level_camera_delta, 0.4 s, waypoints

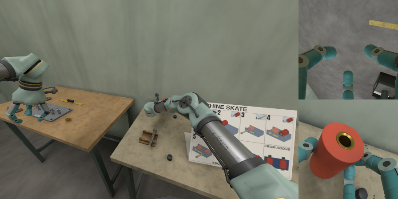R 143 427 683, 55 34 76, 82 -4 -58, 39, tips 0 -57 147, 8 9 144, -10 8 144. L -535 284 351, -43 89 -13, 86 45 23, 48, tips 0 36 147, 25 -15 147, -26 -15 147. Base. Camera 514, 0 48 88, 100 0 0

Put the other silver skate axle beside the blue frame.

R501454393455512490485t500517499i498486496m503491496 L426534539501532511484t500489500i495503500m505504500 B500500500
